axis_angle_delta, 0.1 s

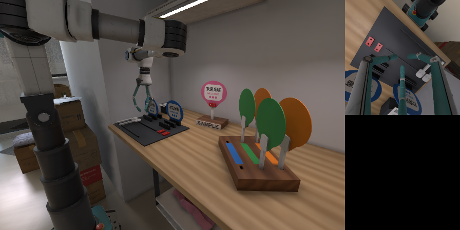R 458 7 956, -10 3 -99, -12 99 4, 33, tips 0 -23 199, 20 12 200, -20 12 199. Base. Camera 5 -786 1209, 61 73 -31, 76 -65 -4

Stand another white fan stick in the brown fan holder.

position: -0.7 6.8 -1.9; rotation: 0.08 -0.03 1.00 22.1; gripper: 3.3; thumb: 0.0 0.1 0.0; index: -0.1 -0.1 0.0; middle: 0.0 0.0 0.0
